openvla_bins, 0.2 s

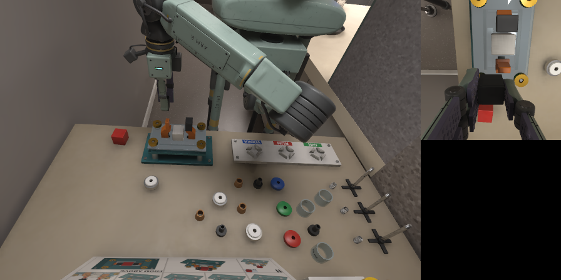R -128 -112 602, -9 68 73, 2 73 -68, 27. Base. Camera 571, 9 -68 -73

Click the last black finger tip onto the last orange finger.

131 137 123 128 126 130 36 128 128 128
